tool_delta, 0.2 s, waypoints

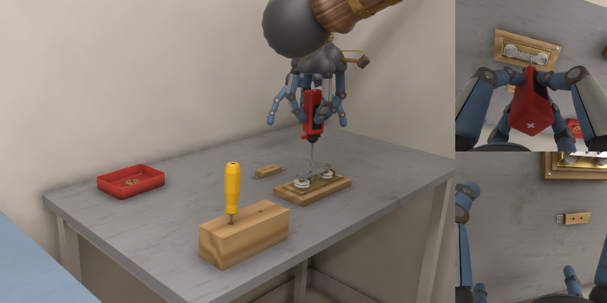R 248 392 1446, -1 94 -34, -100 0 5, 195, tips 0 -110 179, 146 0 158, 0 109 179, -146 0 158. L 222 307 1191, -1 100 2, 21 2 -98, 35, tips 0 26 178, 27 -2 177, -2 -29 178, -28 1 178. Base. Camera 519, 1 32 95, 100 -2 0

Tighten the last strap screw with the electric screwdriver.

R500500500t500500500i500500500m500500500r501500501 L501501498500500491485t499479489i472506483m506530482r529494483 B500500500
